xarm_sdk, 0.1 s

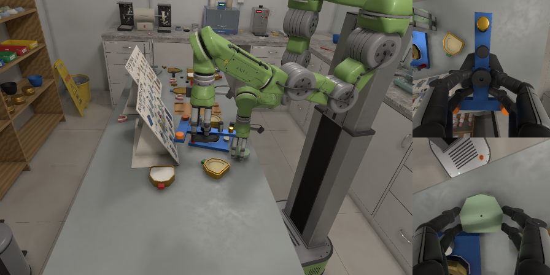R 376 -11 27, 0 0 -100, 48 88 0, 73, tips 19 -44 147, 18 45 147, -18 45 147, -18 -44 146. L 609 184 282, 0 0 -100, 35 94 0, 25, tips 18 21 146, 18 -21 145, -18 -21 145, -18 20 145. Base. Camera 811 875 710, -26 -80 -54, -96 27 5
right.set_servo_cartesian([375.6, -11.2, 27.0, 180.0, -0.1, 151.1])
right.set_gripper_position(493)
right.move_thumb(18.5, -44.0, 147.1)
right.move_index(18.4, 45.2, 146.7)
right.move_middle(-18.4, 44.7, 146.5)
right.move_ring(-18.4, -44.4, 146.4)
left.set_servo_cartesian([609.4, 184.1, 281.8, 180.0, 0.1, 159.8])
left.set_gripper_position(171)
left.move_thumb(18.4, 20.7, 145.6)
left.move_index(18.4, -20.7, 145.1)
left.move_middle(-18.4, -20.9, 145.4)
left.move_ring(-18.4, 20.5, 145.2)
base.move(0.0, 0.0, 0.0)

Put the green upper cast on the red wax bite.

right.set_servo_cartesian([375.3, -11.2, 27.2, 179.9, -0.1, 151.1])
right.set_gripper_position(392)
right.move_thumb(18.5, -49.7, 147.1)
right.move_index(18.4, 42.7, 146.7)
right.move_middle(-18.4, 42.5, 146.5)
right.move_ring(-18.4, -41.3, 146.4)
left.set_servo_cartesian([609.0, 183.9, 283.1, 179.9, 0.1, 159.8])
left.set_gripper_position(73)
left.move_thumb(18.4, -2.7, 135.1)
left.move_index(18.4, 15.0, 125.3)
left.move_middle(-18.4, 13.1, 129.4)
left.move_ring(-17.4, -14.4, 126.3)
base.move(0.1, 0.2, 0.0)
